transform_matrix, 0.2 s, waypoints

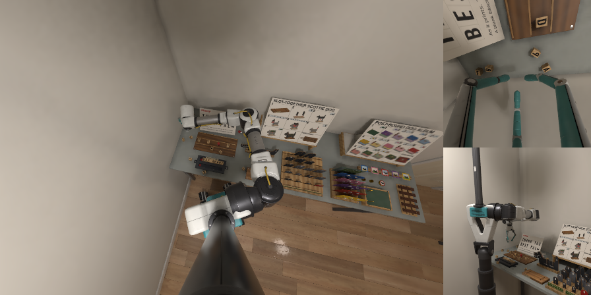R 671 62 114, 29 16 -94, -37 93 5, 39, tips 0 -27 200, 22 13 199, -22 13 199. Base. Camera 31 -22 1145, 34 -11 -93, -31 -95 0
matrix: -0.884 -0.367 0.289 0.671 -0.332 0.929 0.164 0.062 -0.329 0.049 -0.943 0.114; gripper: 0.039; thumb: 0.000 -0.027 0.200; index: 0.022 0.013 0.199; middle: -0.022 0.013 0.199
base: 0.000 0.000 0.000

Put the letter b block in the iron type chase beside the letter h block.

matrix: -0.890 -0.335 0.309 0.725 -0.293 0.940 0.176 0.033 -0.350 0.066 -0.935 0.104; gripper: 0.040
